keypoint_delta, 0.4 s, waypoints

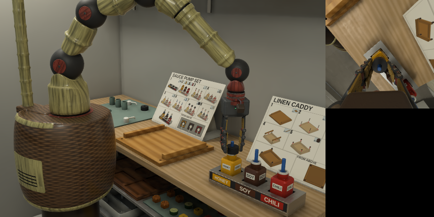R 255 513 1289, -1 100 0, 100 1 8, 46. Base. Camera 664, 0 28 96, 100 0 0

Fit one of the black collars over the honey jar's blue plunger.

R499505500513500482490499516 B500500500
